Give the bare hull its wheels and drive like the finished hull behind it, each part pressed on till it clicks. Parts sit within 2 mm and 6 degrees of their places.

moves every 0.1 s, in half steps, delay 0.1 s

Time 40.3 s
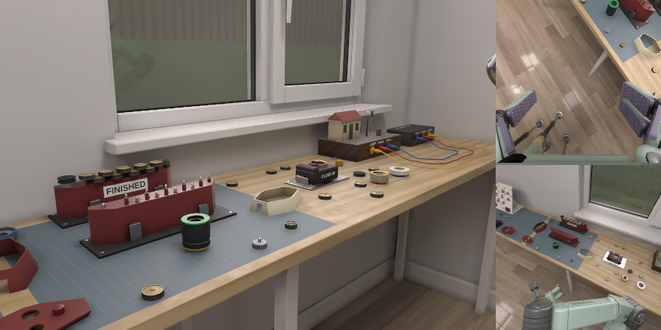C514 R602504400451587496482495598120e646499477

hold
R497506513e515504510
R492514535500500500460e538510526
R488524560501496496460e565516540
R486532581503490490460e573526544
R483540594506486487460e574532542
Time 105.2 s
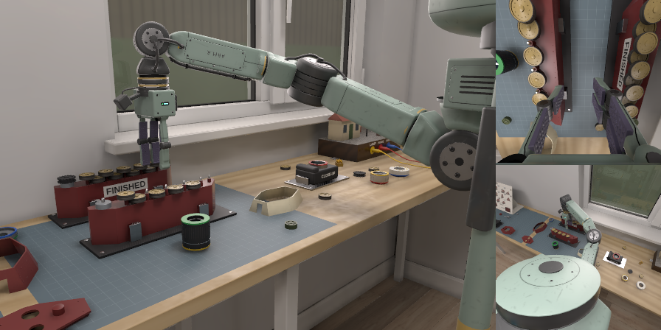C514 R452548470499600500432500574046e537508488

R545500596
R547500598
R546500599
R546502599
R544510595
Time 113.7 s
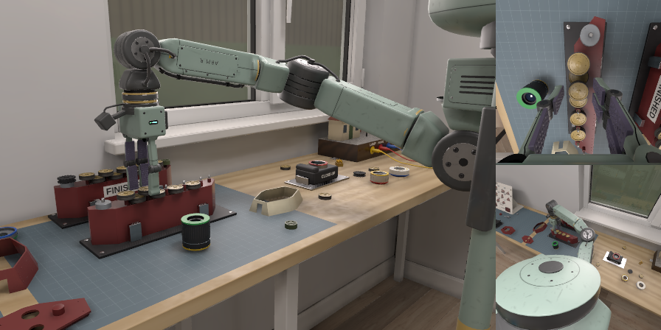C514 R451554440500600500433500574046e530509480

R535464521
R562472538
R586488552
R597496558e581498584
R597500558498500499500
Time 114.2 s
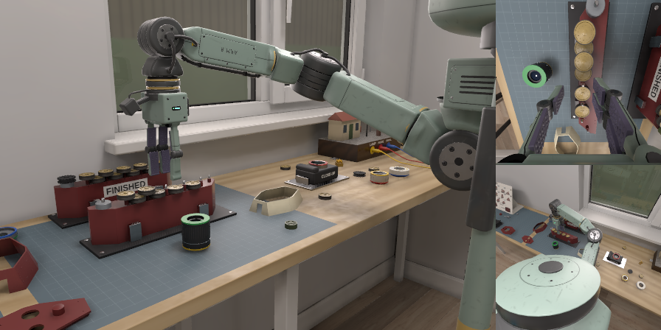C514 R463548448499600501433499574046e540505490

R595502557
R595500557
R598500557
R598500557
R599502559
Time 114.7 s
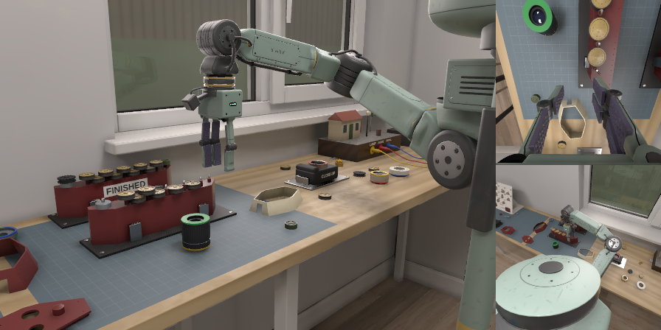C514 R488548462499600500432499574046e564505508

R599502559
R599502559
R597500558
R597500558
R598500557
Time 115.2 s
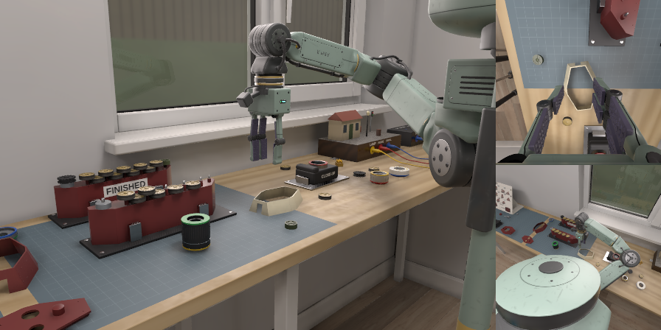C514 R514548478499600500433499574046e592509518

R598500557e621504497
R597504558e621502487
R595512557e621500477
R585534551e611508474
R562562538e582526482
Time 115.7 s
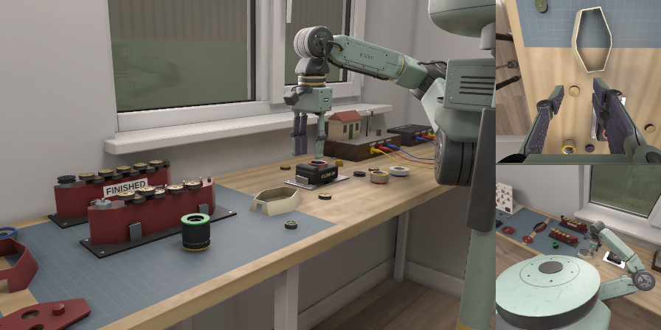C514 R539549492499600500433500574046e623511517

R538582523
R517588511
R504574501
R500554500
R500532500
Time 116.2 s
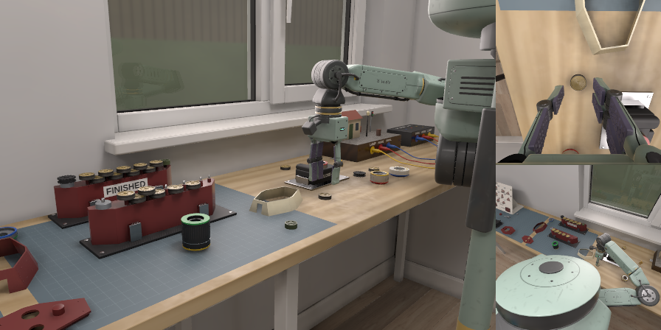C514 R548568498500600500432500574046e636521515

R500512500
hold
hold
R500508500
R500516500
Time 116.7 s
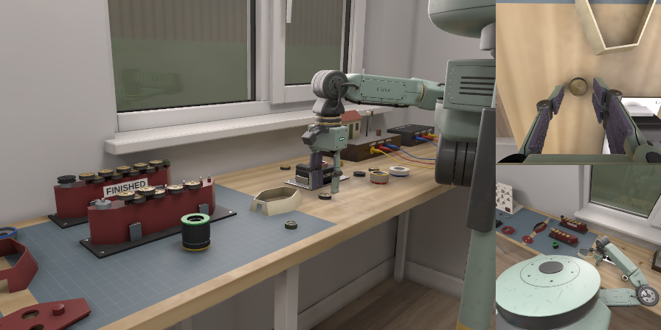C514 R548572498500600500433500574046e636523515

R500522500
R500522500500500500460
R500518500500500500460
R500508500500500500460
R500504500500500500460
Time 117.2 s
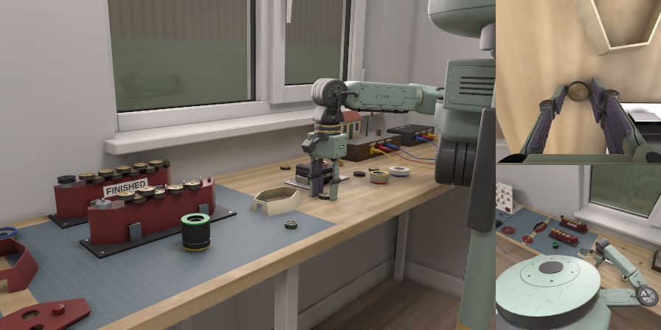C514 R548577498500600500433500574037e637525516

hold
hold
hold
hold
R500490500
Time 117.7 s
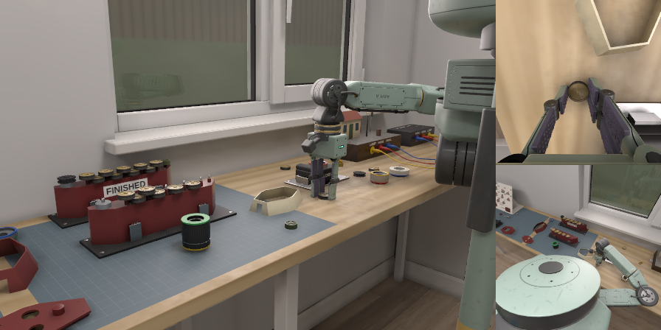C514 R548577498500600500433500574031e637525516

R500472500
R500448500
R501430498
R498412499
R491402495
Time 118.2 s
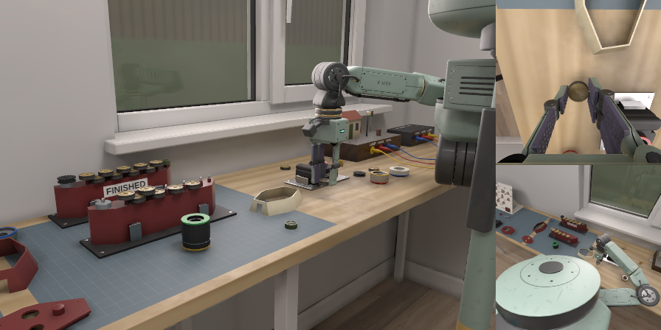C514 R548562498500600500433500574031e636518514

R467414484
R440432472
R419458463
R409482457
R404496453
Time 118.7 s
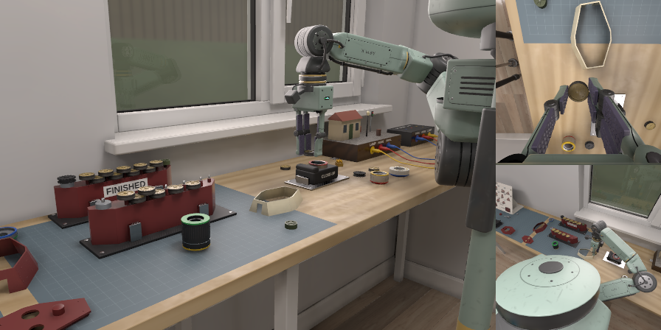C514 R536547492501600500433501574031e623507515

R403500452
R406500454
R404500453e388510502
R406502454e388520499
R404504456
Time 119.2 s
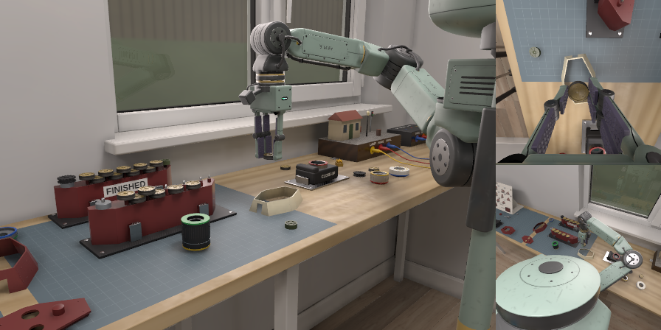C514 R510547479501600500433501574031e594502515

R406502454
R406500454
R409500457
R415502459
R427506466
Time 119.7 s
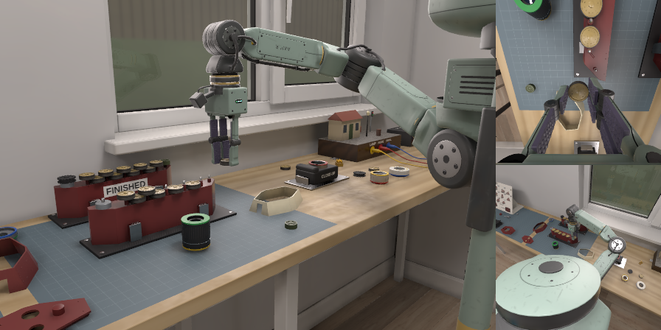C514 R486547468501600500433501574031e568502508

R442512473
R460516483
R476518488
R488516496
R496510499
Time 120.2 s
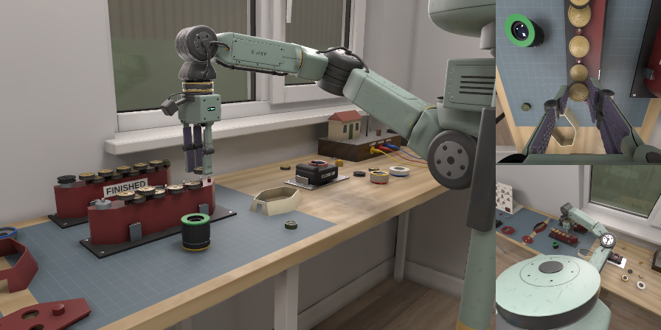C514 R475550462500600500433500574031e555503502

hold
hold
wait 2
R500504500
R503506500
R503508500
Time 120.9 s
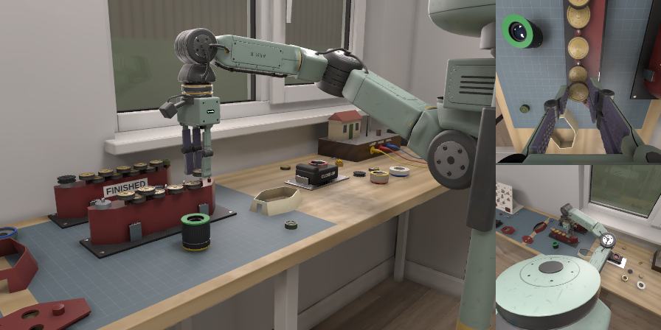C514 R474552462500600500433500574031e554504502

R500506500
R498506499
R498508499
R500516500
R500522500
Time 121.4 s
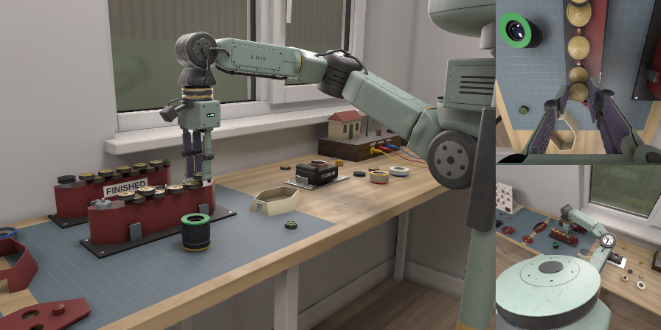C514 R474553462500600500433500574031e554505502

R500526500
R500534500
R500536500
hold
hold
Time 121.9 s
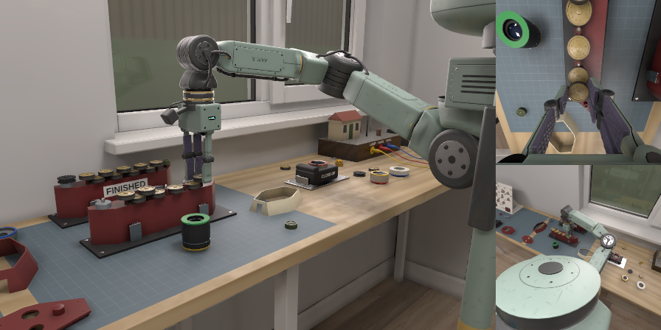C514 R474554462499600500433499574031e555505503

R500520500
R500508500
R500502500
R500496500
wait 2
R500496500500500500515
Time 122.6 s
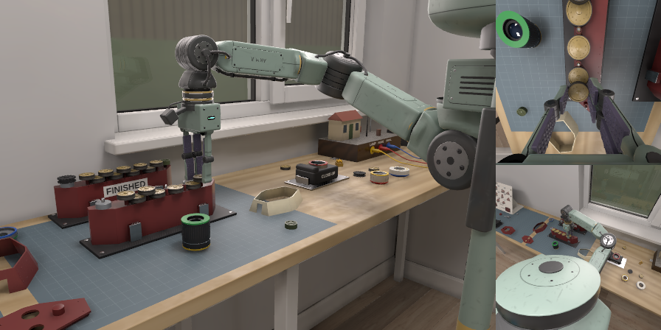C514 R474554462500600500432500574031e555505502

hold
hold
R500500500498500499500
hold
hold
